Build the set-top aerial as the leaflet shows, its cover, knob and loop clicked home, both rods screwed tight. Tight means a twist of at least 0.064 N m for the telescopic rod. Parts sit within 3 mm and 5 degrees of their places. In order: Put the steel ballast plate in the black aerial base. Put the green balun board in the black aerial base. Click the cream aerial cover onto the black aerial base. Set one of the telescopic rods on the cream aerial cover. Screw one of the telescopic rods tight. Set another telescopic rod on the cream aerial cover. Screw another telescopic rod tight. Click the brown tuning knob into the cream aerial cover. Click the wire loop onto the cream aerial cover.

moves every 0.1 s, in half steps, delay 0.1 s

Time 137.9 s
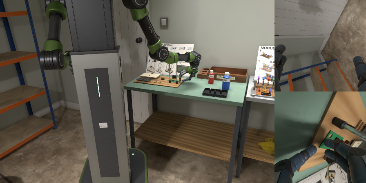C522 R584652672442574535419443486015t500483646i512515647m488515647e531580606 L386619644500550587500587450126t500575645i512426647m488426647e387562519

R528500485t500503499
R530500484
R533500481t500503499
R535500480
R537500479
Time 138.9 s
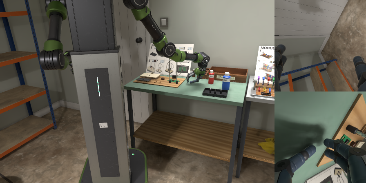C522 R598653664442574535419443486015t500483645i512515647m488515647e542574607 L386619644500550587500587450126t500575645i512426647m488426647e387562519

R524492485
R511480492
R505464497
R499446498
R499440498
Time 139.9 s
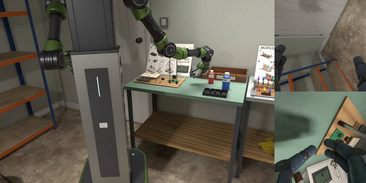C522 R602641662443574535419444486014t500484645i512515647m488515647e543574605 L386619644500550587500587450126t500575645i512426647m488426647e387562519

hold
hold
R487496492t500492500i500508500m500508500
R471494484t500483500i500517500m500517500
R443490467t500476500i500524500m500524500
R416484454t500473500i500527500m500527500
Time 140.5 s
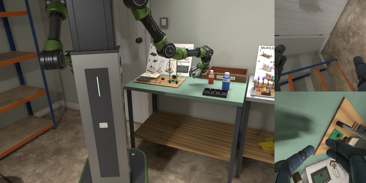C522 R601641661442574535419443486028t500477645i512522647m488522647e541575604 L386619644500550587500587450126t500575645i512426647m488426647e387562519

R389480446t500478500i500523500m500523500
R371478449i500515499m500515499
R359480460
R353484472
R350490486
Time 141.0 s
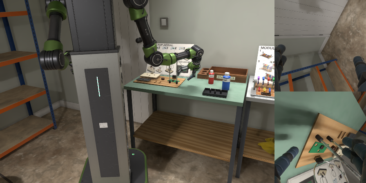C522 R579638652443575535418444486086t500448646i512551647m488551647e518586594 L386619644500550587500587450126t500575645i512426647m488426647e387562519

R350494499
R357500513
R369504522500496500500
R381506533498486494500
R389506544496470483500
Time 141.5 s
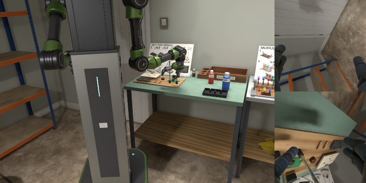C522 R549637652443575534418444486087t500447646i512552646m488552646e494589583 L386619644500550587500587450126t500575645i512426647m488426647e387562519

R388506560492450471500
R383506578491432460500
R382504593490418448500
R387500604494410440500
R393496612501410438500
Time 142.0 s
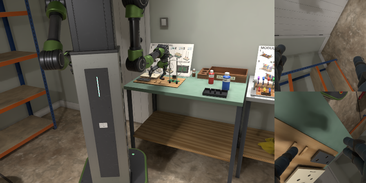C522 R525638664453588510418461459087t500447646i512552646m488552646e492589578 L386619644500550587500587450126t500575645i512426647m488426647e387562519

R400496615507414441500
R410496608510428449500
R423498596513444459500
R443500572510462473500
R461502549508476484500
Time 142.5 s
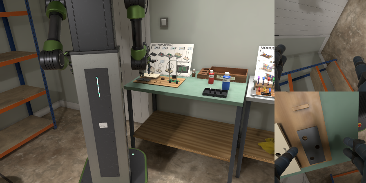C522 R506638687492600495444491417088t500447646i512552646m488552646e496589589 L385619644500550587500587450126t500575645i512426647m488426647e387562519

R480502527
hold
R498498504
hold
hold
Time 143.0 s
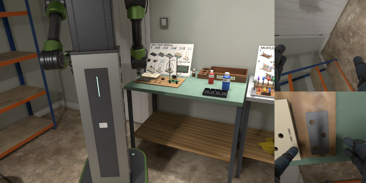C522 R502639694499600498453498412088t500447646i512552646m488552646e496589593 L386619644500550587500587450126t500575645i512426647m488426647e387562519

hold
hold
R503500498
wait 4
R508500497
R515498494
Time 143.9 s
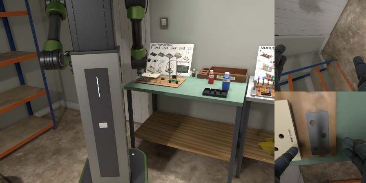C522 R502639693499600498453498412088t500447646i512552646m488552646e496589593 L386619644500550587500587450126t500575645i512426647m488426647e387562519

R515498494
R509498496499500498500
hold
hold
hold
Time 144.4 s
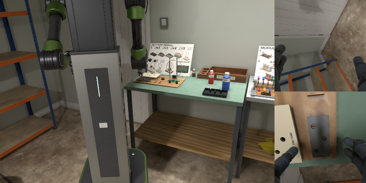C522 R504639693499600498453498412088t500447646i512552646m488552646e496589592 L386619644500550587500587450126t500575645i512426647m488426647e387562519

R499512498t500505500i500494500m500494500
R500528497501502502500
R500552497
R502568499t500505500i500495500m500495500
R499564498t500505500i500495500m500495500
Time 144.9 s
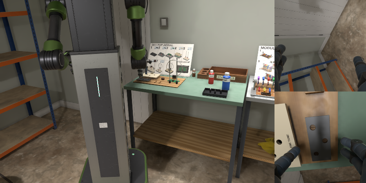C522 R504644693499600498452498412078t500452646i512547646m488547646e496589592 L386619644500550587500587450126t500575645i512426647m488426647e387562519

R499550498t500505500i500495500m500495500
R499528498t500505500i500495500m500495500
Rt500505500i500495500m500495500
R500504500t500505500i500495500m500495500
Rt500505500i500495500m500495500
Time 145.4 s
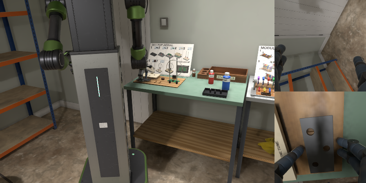C522 R504652693499600498452498412063t500459646i512540646m488540646e496589592 L386619644500550587500587450126t500575645i512426647m488426647e387562519

Rt500505500i500495500m500495500
Rt500505500i500495500m500495500
Rt500505500i500495500m500495500
Rt500501500i500495500m500495500
Rt500501500i500499500m500499500
Rt500516496i500489498m500489498
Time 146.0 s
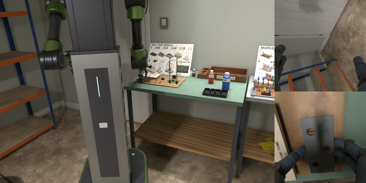C522 R504653693499600498452498412051t500464646i512533647m488533647e496589592 L385619644500550587500587450126t500575645i512426647m488426647e387562519

Rt500532489i500477494m500477494
Rt500542481i500468489m500468489
R500492500t500539482
R500478497t500539482i500466488m500466488
R503460493502506499500t500538483
R509444481504516499500
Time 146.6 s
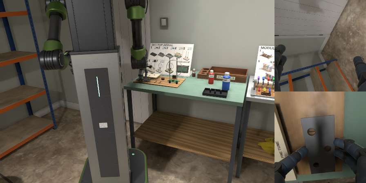C522 R504652693499600498452498412047t500469644i512533646m488533646e496589592 L386619644500550587500587450126t500575645i512426647m488426647e387562519

R522440462507536500500
R538448439513562501500
R552462421518586502500
R560476411522602504500
R564488411526610506500
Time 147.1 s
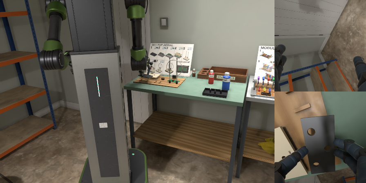C522 R509642684499600505428503430047t500469644i512533646m488533646e496589583 L386619644500550587500587450126t500575645i512426647m488426647e387562519

R565496412525614507500
R565502415526616509500
R562504417525616512500
R563508419524614513500
R561508420525614514500
